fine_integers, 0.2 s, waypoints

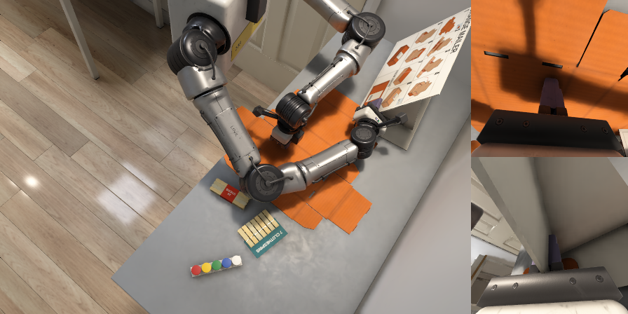R 531 52 935, -1 99 -12, 86 -5 -51, 3. L 327 -184 875, 1 1 -100, 20 98 1, 0. Base. Camera 428 -807 1893, -18 44 -88, 88 47 6
53113,5189,93533,-15196,-8642,-7568,292,32708,-18425,87478,3194,31146,195,0,0,0,0

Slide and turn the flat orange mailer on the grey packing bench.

53409,6111,93228,-15365,-8658,-7431,0,31805,-18641,85899,3199,31256,-24,0,5,-1,3
